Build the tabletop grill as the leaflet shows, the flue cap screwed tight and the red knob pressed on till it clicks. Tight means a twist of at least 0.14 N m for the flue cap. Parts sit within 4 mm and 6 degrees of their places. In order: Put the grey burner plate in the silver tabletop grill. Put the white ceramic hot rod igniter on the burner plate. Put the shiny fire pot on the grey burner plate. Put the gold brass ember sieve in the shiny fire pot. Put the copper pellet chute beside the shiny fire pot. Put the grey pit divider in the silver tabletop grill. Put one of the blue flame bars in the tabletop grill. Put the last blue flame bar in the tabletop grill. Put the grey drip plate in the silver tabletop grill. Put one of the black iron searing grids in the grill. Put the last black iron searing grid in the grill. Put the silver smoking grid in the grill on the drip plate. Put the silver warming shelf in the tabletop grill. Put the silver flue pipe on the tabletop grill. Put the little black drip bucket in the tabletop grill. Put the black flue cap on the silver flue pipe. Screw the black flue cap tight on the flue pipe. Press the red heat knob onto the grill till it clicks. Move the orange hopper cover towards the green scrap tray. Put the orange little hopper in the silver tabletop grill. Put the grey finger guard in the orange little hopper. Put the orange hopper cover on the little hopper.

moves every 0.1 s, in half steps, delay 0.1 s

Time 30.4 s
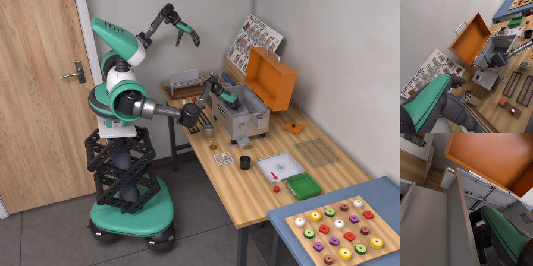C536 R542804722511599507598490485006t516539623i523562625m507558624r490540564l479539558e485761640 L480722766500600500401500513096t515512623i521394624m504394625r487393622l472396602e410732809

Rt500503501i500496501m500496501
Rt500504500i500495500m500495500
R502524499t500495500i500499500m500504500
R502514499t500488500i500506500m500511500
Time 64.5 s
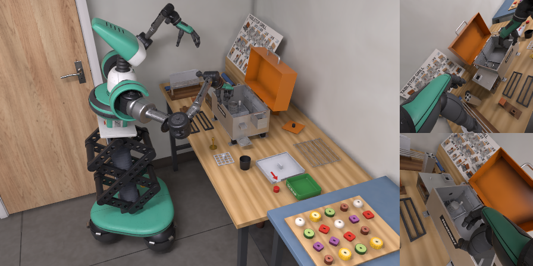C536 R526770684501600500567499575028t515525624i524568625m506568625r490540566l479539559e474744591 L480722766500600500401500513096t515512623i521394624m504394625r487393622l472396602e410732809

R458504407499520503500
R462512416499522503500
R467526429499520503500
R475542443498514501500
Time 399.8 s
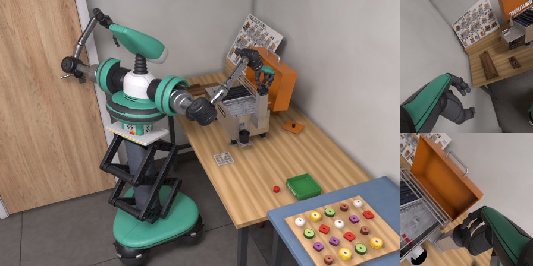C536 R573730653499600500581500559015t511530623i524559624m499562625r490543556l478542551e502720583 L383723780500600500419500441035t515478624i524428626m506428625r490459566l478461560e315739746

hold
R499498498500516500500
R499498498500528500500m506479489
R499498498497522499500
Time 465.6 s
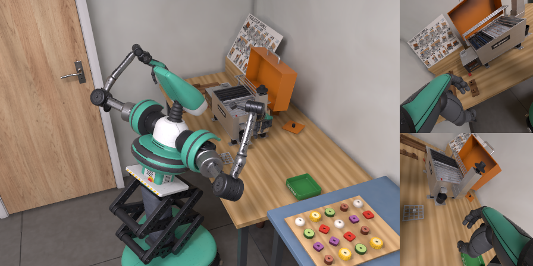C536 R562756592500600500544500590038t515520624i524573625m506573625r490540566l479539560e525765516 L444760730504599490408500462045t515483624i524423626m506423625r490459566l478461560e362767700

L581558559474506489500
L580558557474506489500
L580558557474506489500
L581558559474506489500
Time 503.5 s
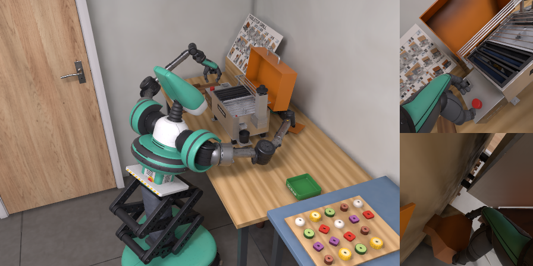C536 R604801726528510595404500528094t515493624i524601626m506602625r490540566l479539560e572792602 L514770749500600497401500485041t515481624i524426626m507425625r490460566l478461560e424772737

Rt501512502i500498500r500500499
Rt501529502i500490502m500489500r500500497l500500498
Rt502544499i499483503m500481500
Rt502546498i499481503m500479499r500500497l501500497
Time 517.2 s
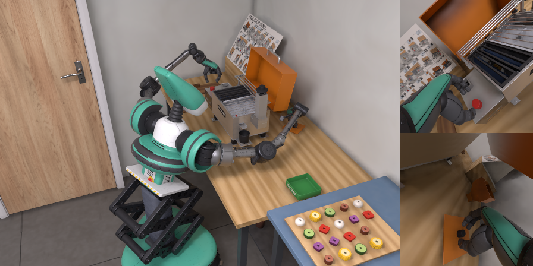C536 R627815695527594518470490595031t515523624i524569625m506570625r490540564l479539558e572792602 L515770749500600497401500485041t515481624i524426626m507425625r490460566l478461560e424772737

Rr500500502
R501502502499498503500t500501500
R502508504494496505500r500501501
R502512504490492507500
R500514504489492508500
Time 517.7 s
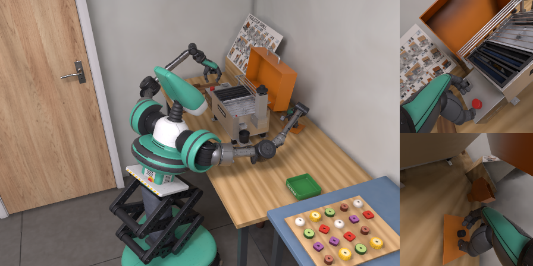C536 R627816695524596516469492595032t515523624i524570625m506570625r490540566l478539559e571789606 L515770749500600497401500485041t515481624i524426626m507425625r490460566l478461560e424772737

R498510505492494506500
R497504504
hold
hold
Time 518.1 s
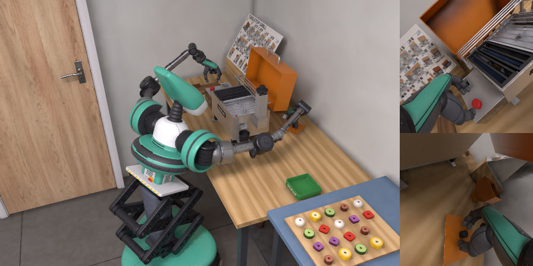C536 R627818696521597512465495594033t514523624i524570625m506570625r490540566l478539559e570786611 L515770749500600497401500485041t515481624i524426626m507425625r490460566l478461560e424772737

hold
Rt502501500
hold
R502504499501500502500
hold
R500504500
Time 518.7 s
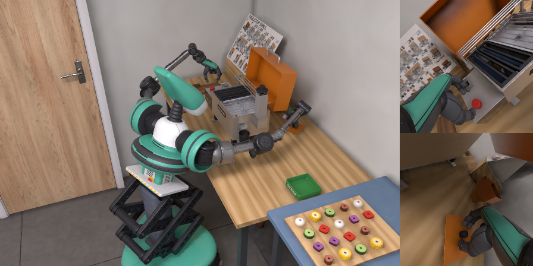C536 R627818696520597512465495594032t514523624i524570625m506570625r490540566l478539559e570786611 L514770749500600497401500485041t515481624i524426626m507425625r490460566l478461560e424772737

R500502500t501504500i500496500m500495500
R499498498500500500500
Ri500496500m500495500
Rt500504500i500496500m500495500
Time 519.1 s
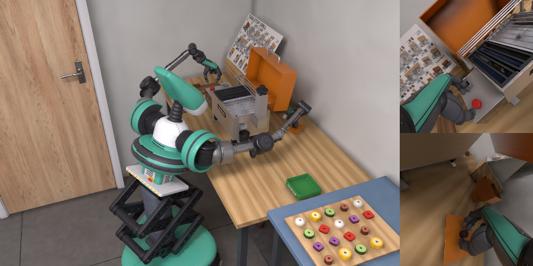C536 R627818696520597512465496594025t515526624i524567625m506566625r490540566l478539559e570786611 L515770749500600497401500485041t515481624i524426626m507425625r490460566l478461560e424772737

Rt500503500i500496500m500495500
R500498500t500503500i500496500m500495500
Rt500504500i500495500m500495500
R500498500i500495500m500495500
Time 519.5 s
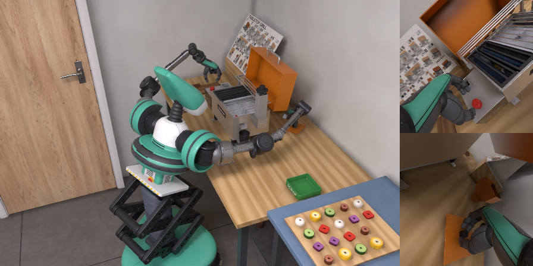C536 R627818696520597512465495594016t515530624i524561625m506560626r490540566l478539559e570786611 L515770749500600497401500485041t515481624i524426626m507425625r490460566l478461560e424772737

Rt500501500i500495500m500494500
Rt500499500i500495500m500499499
Ri500495500m500500499
Ri500495500
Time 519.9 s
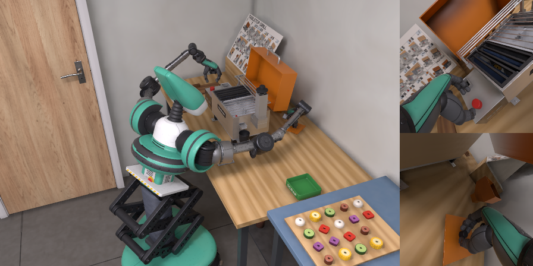C536 R627817696520597512465495594013t515529625i524556626m506558626r490540566l478539559e570786611 L515770749500600497401500485041t515481624i524426626m507425625r490460566l478461560e424772737

Rt500505499i499499499m500497499
R500496496t501511497i499497498m499494498r500500498l501500499
R504492491t501516495i498495497m499492497r500500497l501500497
R504488486i499494498
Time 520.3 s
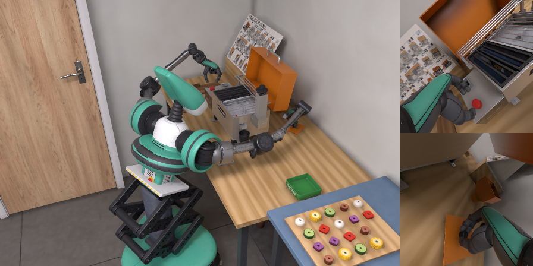C536 R627817695520597512465495594011t515531624i524555625m506557625r490540565l479539559e570786611 L515770749500600497401500485041t515481624i524426626m507425625r490460566l478461560e424772737

R504486486t501514496r500500497l501500497
R502488487r500500497l501500498
Rt501515496i498493498m500491496l500500498
Rt501517495i498493497m500490495r500500497l500500498
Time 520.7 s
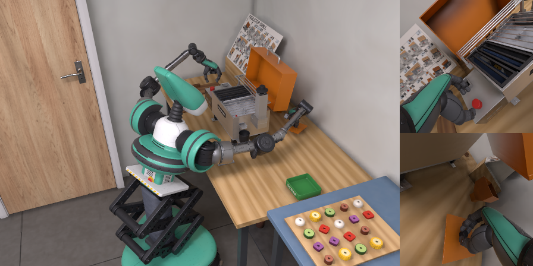C536 R628815693520597512465495594009t515532624i524554625m506557626r491540561l479539555e571786609 L515770749500600497401500485041t515481624i524426626m507425625r490460566l478461560e424772737

Rt501519494i498492497m500489495l500500498
Rr499500497l500501498
Rl500501498
Rt501518494r500501498
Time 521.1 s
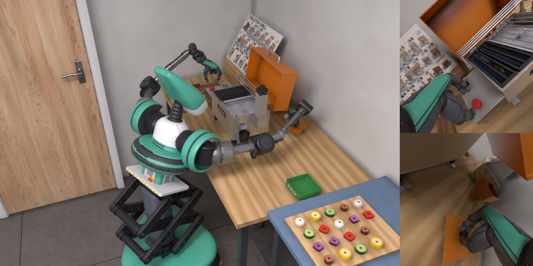C536 R628815693520597512465495594008t515532624i524554625m507557626r490540558l479540552e571786609 L515770749500600497401500485041t515481624i524426626m507425625r490460566l478461560e424772737

hold
Rl500501499
R502496490r499501499
R507496474
R511496449
R516494428m499489494r500502499l500501500
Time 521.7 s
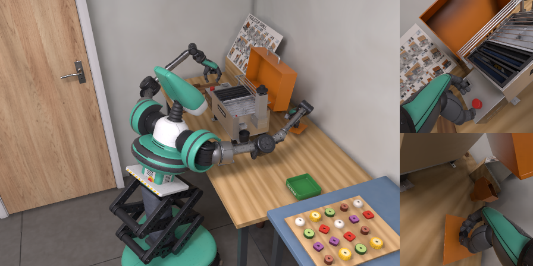C536 R628815691520597512465495594009t515532624i524554625m507557626r490541556l478541551e572786607 L515770749500600497401500485041t515481624i524426626m507425625r490460566l478461560e424772737

R517492416
R515492413e509508432
R510494416e506508429
R503494419e503510428
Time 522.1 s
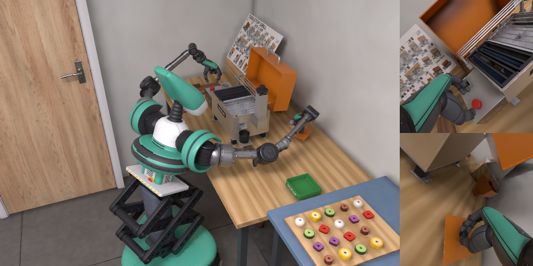C536 R632814675520597513465495594008t515532624i524554625m507557625r490543556l478542551e574789594 L515770749500600497401500485041t515481624i524426626m507425625r490460566l478461560e424772737

R489498424
R480496427500502500500
R468496431500506500500
R458496434501508502500
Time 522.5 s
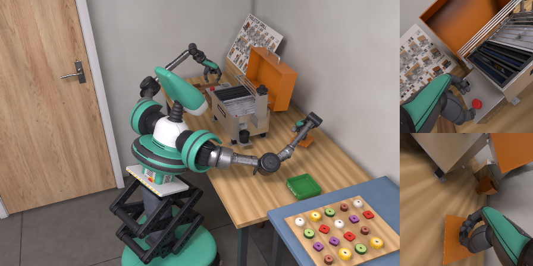C536 R631813659521597513466495594008t515532624i524553625m507557625r490543556l478542551e574792577 L515770749500600497401500485041t515481624i524426626m507425625r490460566l478461560e424772737

R448498439502508504500
R439500444501508502500
R432502448501508502500
R429500447501508502500
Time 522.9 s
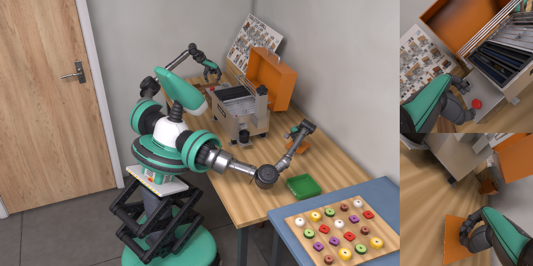C536 R621813645521597512472494596008t515532624i524553625m507557625r490543556l478542551e569793557 L515770749500600497401500485041t515481624i524426626m507425625r490460566l478461560e424772737

R427500448502508504500
R426500449502506504500
R427500451501506502500e430358431
R432502452501508502500e426378449
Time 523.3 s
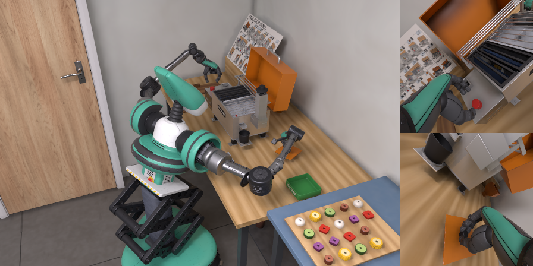C536 R604814633520597512478493597008t515532624i524553625m507557625r490543556l478542551e554767533 L515770748500600497401500485041t515481624i524426626m507425625r490460566l478461560e424772737

R450506461504508503500e439424466
R471514475e465462485
R490516489501502502500
R499514498
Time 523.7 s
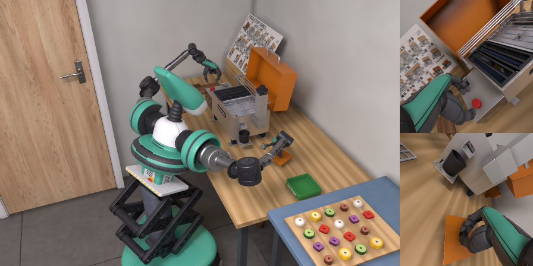C536 R595815626520597512482492598008t515532624i524553625m507557625r490543556l478542551e546757529 L514770749500600497401500485041t515481624i524426626m507425625r490460566l478461560e424772737

R500510500
hold
hold
hold
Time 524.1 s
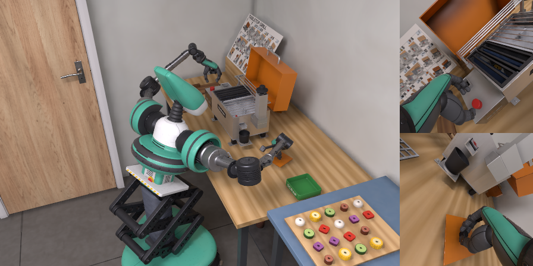C536 R595818626520597512482492598008t515532624i524553625m507557625r490543556l478542551e546756529 L515770749500600497401500485041t515481624i524426626m507425625r490460566l478461560e424772737

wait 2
Rt500509497i499497498m499494497
Rt500501500i500499500m500499500
Rt500499500i500501500m500501500
Rt500498500i500502500m500502500
Rt500498500i500502500
Rt500498500i500503500m500502500
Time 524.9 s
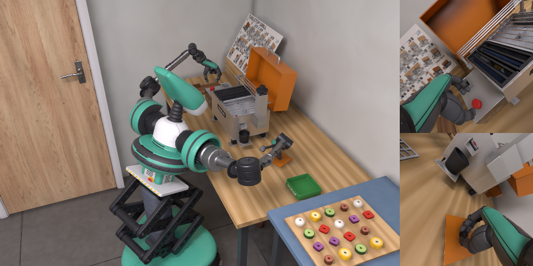C536 R595818626520597512482492598013t515530624i524555625m506560626r490543556l478542551e546757529 L515770749500600497401500485041t515481624i524426626m507425625r490460566l478461560e424772737

Rt500493500i500513500m500509500r500498504l501498502
Rt500488500i500518500m500514500r500499503l500499503
Rt500484500i500520500m500517499r500498507l501498506
Rt500482500i500519500m500518499r500500504l500499504
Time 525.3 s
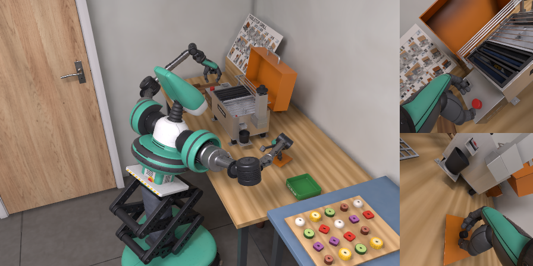C536 R595818626520597512482492598029t515523624i524566625m506568626r490542558l478541553e546757529 L515770749500600497401500485041t515481624i524426626m507425625r490460566l478461560e424772737

Rt500482500i500518500m500518500r500500504
Rt500482500i500518500m500518500r500500502l500500502
Rt500483499i500518500m500517500r500500502
R499500498t501483497i500515499m500516500
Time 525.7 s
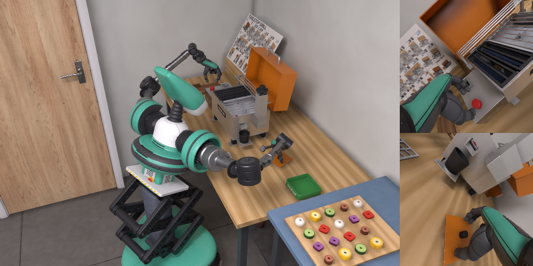C536 R595818626520597512482492598079t515499625i524593625m506593625r490541564l478540557e546756529 L515770749500600497401500485041t515481624i524426626m507425625r490460566l478461560e424772737

Rt501491498r500500502l501500501
Rt500497499i500504499r500499501
Rr500499501
Rl500499501
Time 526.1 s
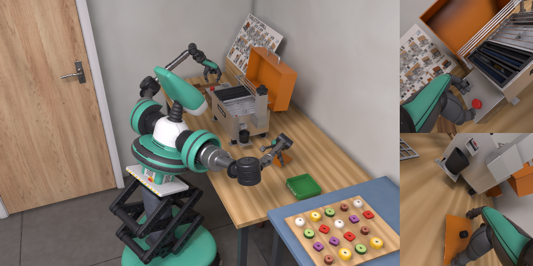C536 R595818626520597512482492598096t515488623i524606624m506606626r490540566l479539560e546756529 L515770749500600497401500485041t515481624i524426626m507425625r490460566l478461560e424772737

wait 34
R500494500
R500484500
R504470503503500501500
R514458509505500502500
R534454521514500504500
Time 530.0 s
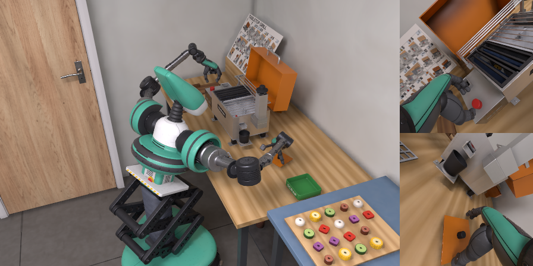C536 R595813626520597513482490598096t515488623i524606624m506606626r490540566l479539560e546757529 L515770749500600497401500485041t515481624i524426626m507425625r490460566l478461560e424772737

R557458535524500508500
R574462547531500508500
R582464552534502509500
R582466552534502509500
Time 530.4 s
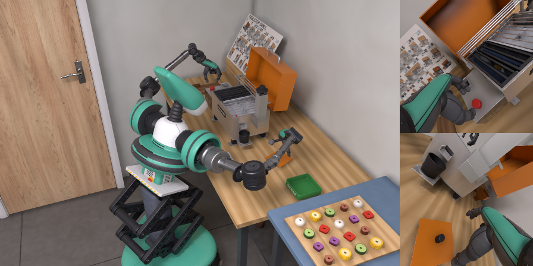C536 R605806634515595527483476595096t515488623i524606624m506606626r490540566l479539560e553767532 L515770749500600497401500485041t515481624i524426626m507425625r490460566l478461560e424772737

R578468554534502509500
R571470558536500508500
R562474562536502508500
R551482566536502508500
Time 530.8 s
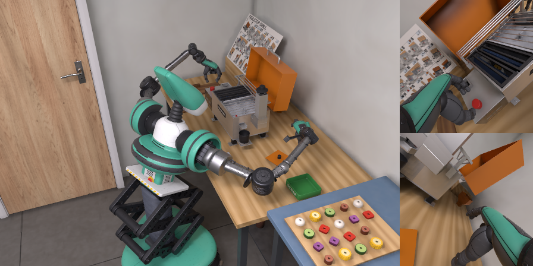C536 R623798648508585553487449585096t515488623i524606624m506606626r490540566l479539560e566790550 L515770749500600497401500485041t515481624i524426626m507425625r490460566l478461560e424772737

R541486569536502508500
R532490574536502508500e517538570
R523496578536502508500
R516498573531502508500
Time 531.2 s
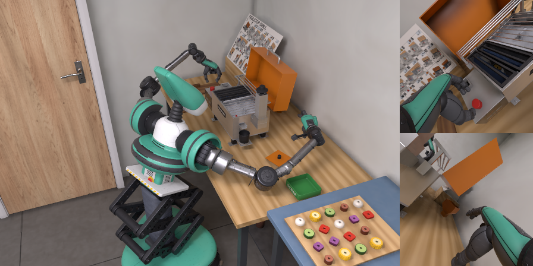C536 R631795664502569572492428569096t515488623i524606624m506606626r490540566l479539560e570799566 L515770749500600497401500485041t515481624i524426626m507425625r490460566l478461560e424772737

R508502559526502507500
R503500537516502505500
R501500515
R501496502502502499500
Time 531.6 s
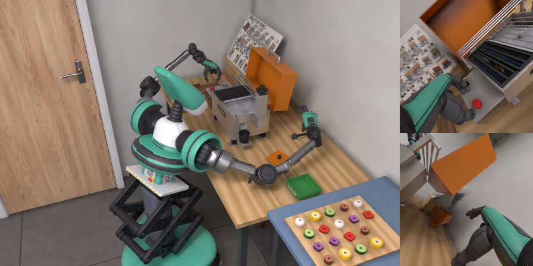C536 R632795675500557582496418557096t515488623i524606624m506606626r490540566l479539560e570803574 L515770749500600497401500485041t515481624i524426626m507425625r490460566l478461560e424772737

hold
hold
hold
Re502492495
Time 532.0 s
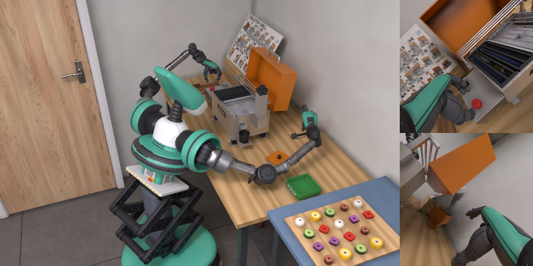C536 R632794675501557582496418557096t515488623i524606624m506606626r490540566l479539560e570803574 L515770749500600497401500485041t515481624i524426626m507425625r490460566l478461560e424772737

Re504480486
Re507472483
Re507470483
Re507470483
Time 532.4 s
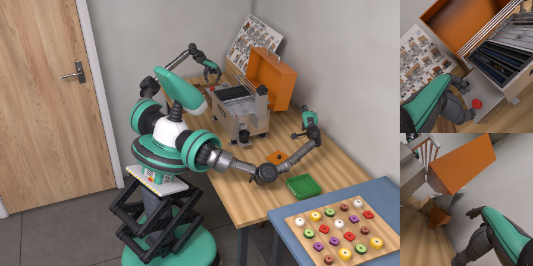C536 R632795675501557582496418557096t515488623i524606624m506606626r490540566l479539560e571799571 L515770749500600497401500485041t515481624i524426626m507425625r490460566l478461560e424772737

Re506470486
Re505472488
hold
hold
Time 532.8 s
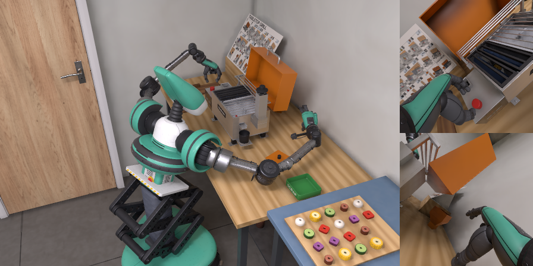C536 R632795675501557582496418557096t515488623i524606624m506606626r490540566l479539560e572794569 L515770749500600497401500485041t515481624i524426626m507425625r490460566l478461560e424772737

hold
R498502517
R495504537
R492506558e505520547
